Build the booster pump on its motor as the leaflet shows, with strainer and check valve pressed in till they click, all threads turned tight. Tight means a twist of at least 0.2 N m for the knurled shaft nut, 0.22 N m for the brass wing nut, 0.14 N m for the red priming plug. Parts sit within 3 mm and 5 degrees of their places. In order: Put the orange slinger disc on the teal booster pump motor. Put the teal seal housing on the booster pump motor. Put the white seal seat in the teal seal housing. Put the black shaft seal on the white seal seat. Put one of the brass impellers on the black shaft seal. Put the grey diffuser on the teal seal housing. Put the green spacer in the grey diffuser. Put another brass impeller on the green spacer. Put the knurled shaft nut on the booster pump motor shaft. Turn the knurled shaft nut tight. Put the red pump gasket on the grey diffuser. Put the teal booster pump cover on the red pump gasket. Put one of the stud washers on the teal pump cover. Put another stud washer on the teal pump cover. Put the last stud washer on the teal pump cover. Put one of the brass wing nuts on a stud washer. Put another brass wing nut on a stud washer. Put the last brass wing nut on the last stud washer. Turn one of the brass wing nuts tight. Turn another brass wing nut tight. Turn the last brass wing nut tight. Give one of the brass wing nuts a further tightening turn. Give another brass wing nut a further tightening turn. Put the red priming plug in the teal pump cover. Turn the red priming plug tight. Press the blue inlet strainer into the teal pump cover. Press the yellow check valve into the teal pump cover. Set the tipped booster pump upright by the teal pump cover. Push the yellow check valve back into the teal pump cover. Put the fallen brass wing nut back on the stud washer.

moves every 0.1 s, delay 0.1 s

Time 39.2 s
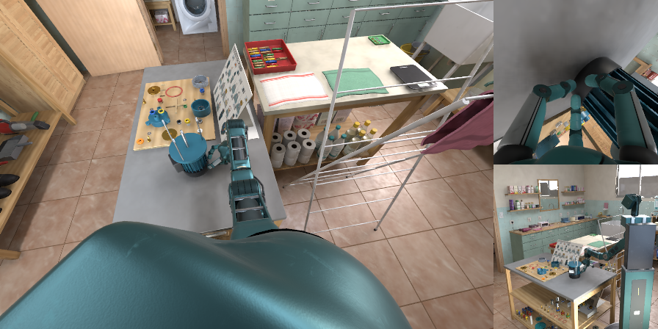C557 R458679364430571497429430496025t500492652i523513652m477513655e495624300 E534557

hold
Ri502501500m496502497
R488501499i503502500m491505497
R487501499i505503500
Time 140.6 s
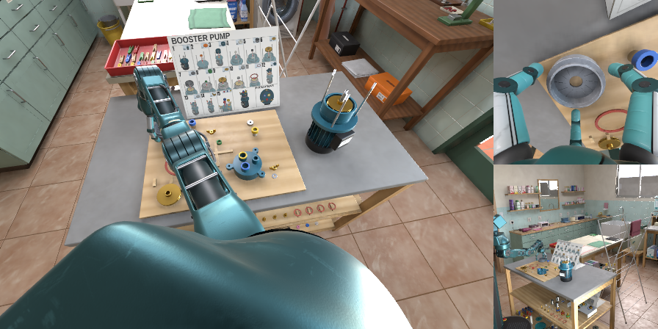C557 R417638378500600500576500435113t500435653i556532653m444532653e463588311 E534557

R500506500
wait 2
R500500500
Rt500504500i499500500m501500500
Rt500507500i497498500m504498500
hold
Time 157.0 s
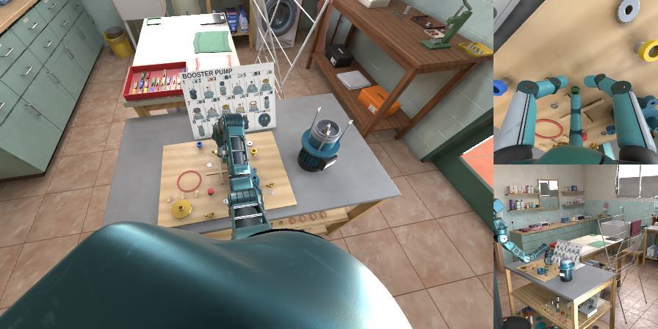C557 R475669373500600501560500420032t500476652i521512652m479512652e496628295 E534557

hold
R500500500
R500499500500499500500
R499493498500496500500
R498488495500492500500
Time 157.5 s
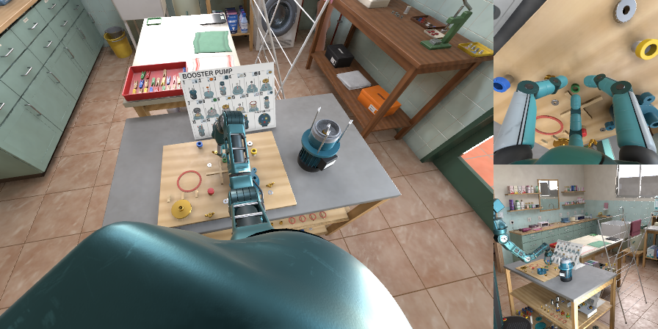C557 R475667373500600500560500420032t500476652i521512652m479512652e496628296 E534557

R496491491500487500500
R495497489500483500500
R495505489500481500500
R496511491499482500500
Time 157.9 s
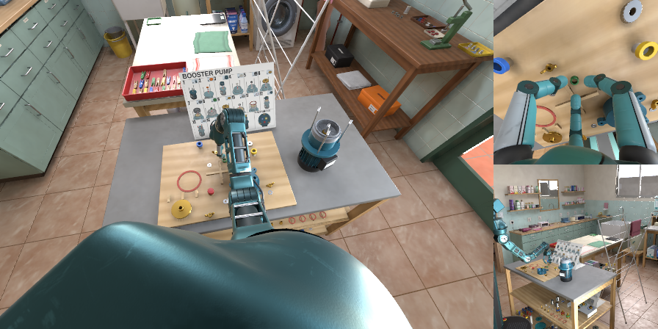C557 R474664369500600501573500432032t500476652i521512652m479512652e496628295 E534557

R497519493499487500500
R498524497500493500500
R500523498
R500516500
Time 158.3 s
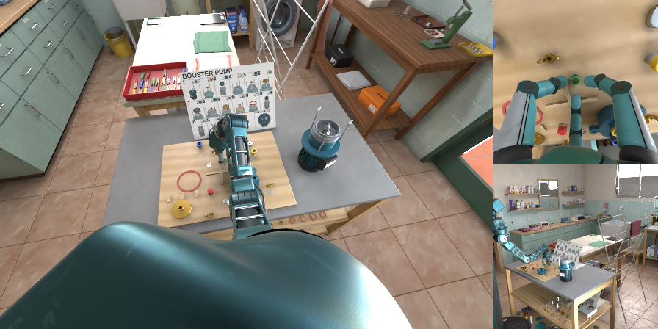C557 R472671366500600500585500448032t500476652i521512652m479512652e497630294 E534557

R500508500
hold
R500500500
hold
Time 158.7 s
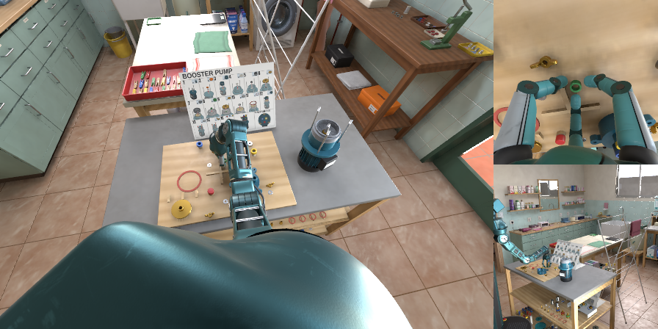C557 R472676366500600500585500448032t500476652i521512652m479512652e497630293 E534557

Rt500502500i498499500m502499500
Rt500504500i497498500m504498500
hold
Rt500504500i496498500m504498500
Rt500504500i496498500m504498500
Rt500504500m504498500
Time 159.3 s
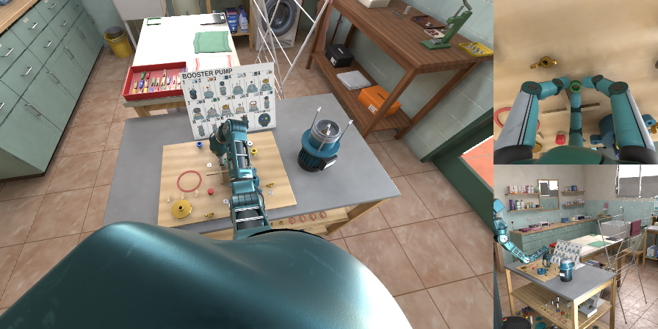C557 R472676366500600500585500448023t500481652i517510652m483510652e497630293 E534557

Rt500504500i496498500m504498500
Rt500504500i496498500m504498500
Rt500500499i499500500m501500500
Rt500503498i496497497m505497497
Rt500506497i491495495m509495495
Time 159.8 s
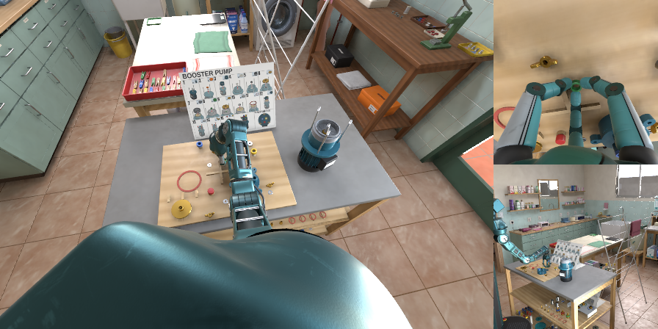C557 R472676366500600500585500448017t500484653i515509653m486508653e497630293 E534557

Rt500508497i489494494m511494494
hold
hold
hold
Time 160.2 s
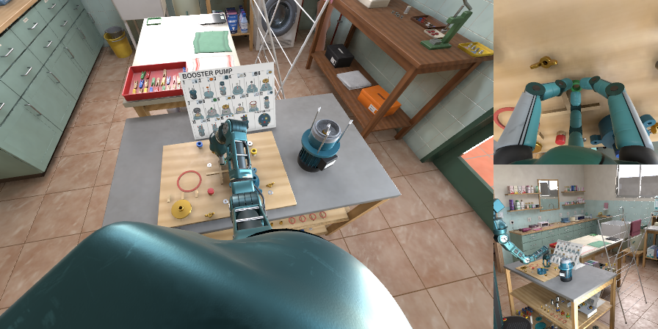C557 R472676366500600500585500448014t500485652i514508652m487507652e497630293 E534557

hold
R504491500
R510480500500502500500
R522471500500506500500
R533467500499509500500
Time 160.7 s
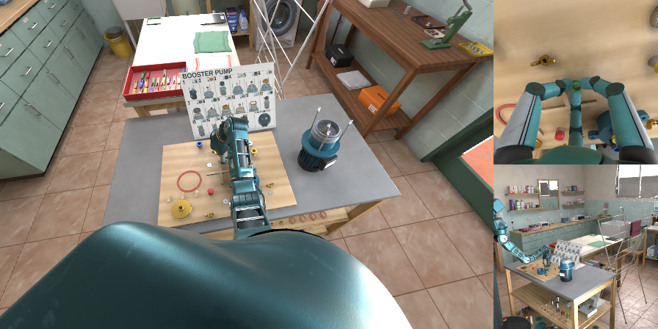C557 R474672366500600500585500447014t500485652i514508652m487507652e498630293 E534557

R539465500499511500500
R540464501500512500500
R541464501500512500500
R541464500499512500500
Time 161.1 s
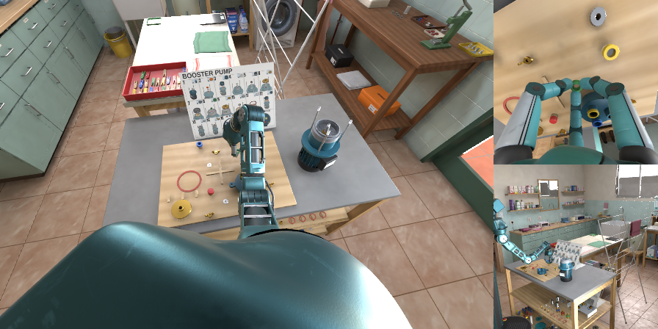C557 R489657367500600501576500434014t500485652i514508652m487507652e504629295 E534557

R541464500499513500500
R542465500500513500500
R542465500500513500500
R541464500499513499500
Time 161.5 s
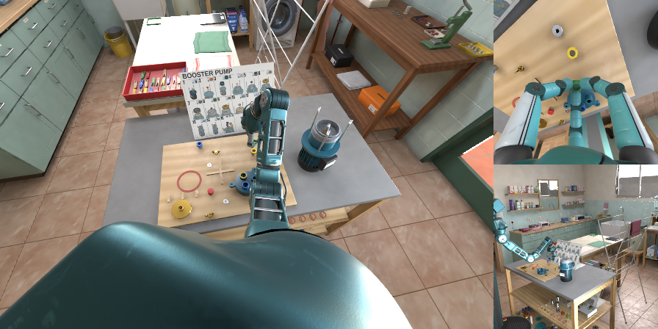C557 R507642367499600501562501422014t500485652i514508652m487507652e512624300 E534557

R541463501499514499500
R541463501500514500500
R540463500500514500500
R539462500500514499500
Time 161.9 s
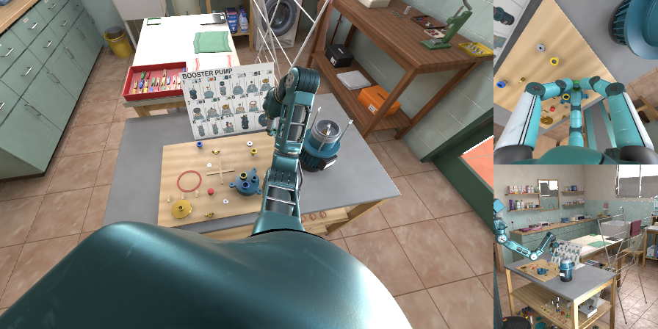C557 R525627367499600500545501411014t500485652i514508652m487507652e522616306 E534557

R540463500500515499500
R542465500500515500500
R546475500499515500500
R550484501500515500500
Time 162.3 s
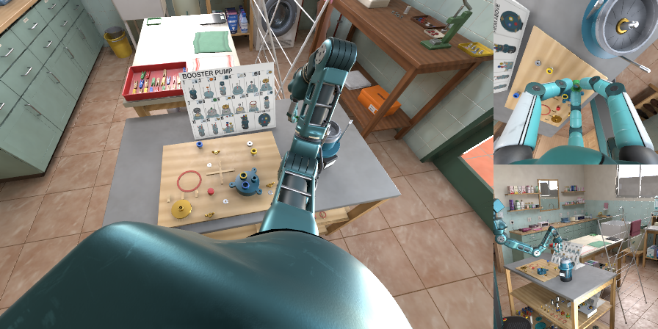C557 R542611367500600500525500403014t500485652i514508652m487507652e532604310 E534557

R551495501500514500500
R549502501500513499500
R539505501500510499500
R527504501501506499500
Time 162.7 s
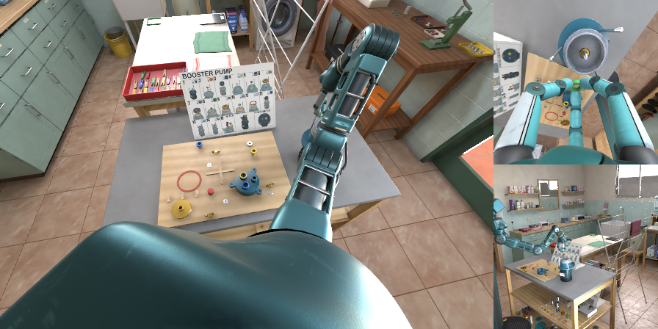C557 R563608368499600500504500400014t500485652i514508652m487507652e542597310 E534557

R513503501501503499500
R504501500
hold
hold
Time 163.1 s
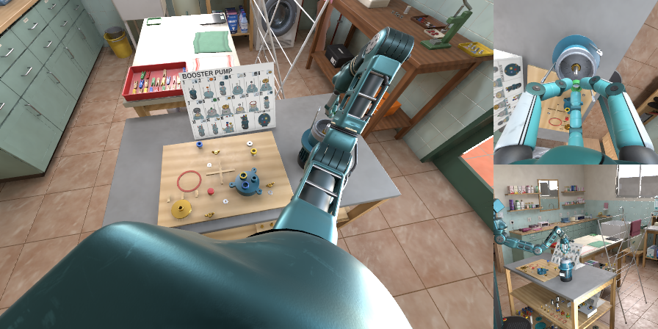C557 R570609368500600500498500400014t500485652i514508652m487507652e545596308 E534557

hold
hold
R500511500
R500522501
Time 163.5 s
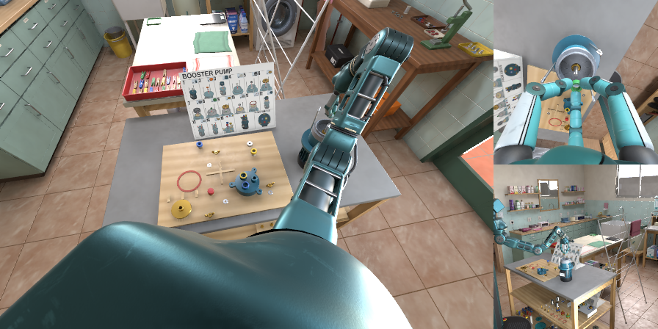C557 R570609368500600501498501400014t500485652i514508652m487507652e545596308 E534557

R500527501
R500524500
R500518500
R500511500
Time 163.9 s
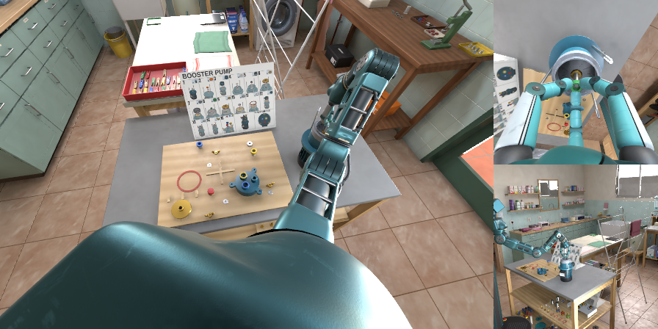C557 R570620368500600500498500400014t500485652i514508652m487507652e544602306 E534557

R500505500
hold
Ri490493494m509496495
hold
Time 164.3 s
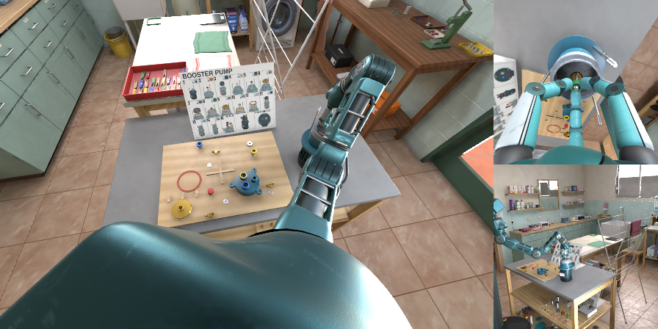C557 R570622368500600500498500400014t500485652i514508652m487507652e543604305 E534557

R500501500
R500506500
R500511500
R500511500
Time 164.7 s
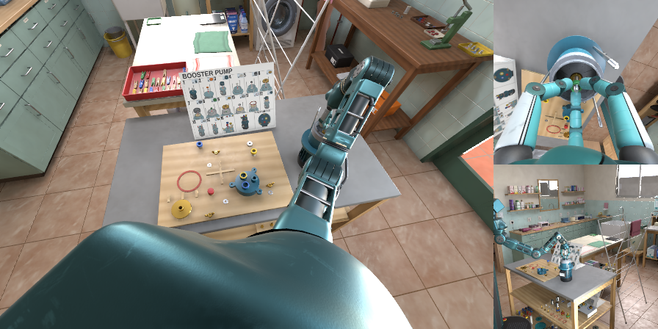C557 R570623368500600500498500400014t500485652i514508652m487507652e543605305 E534557

R500508500
R500505500
hold
hold
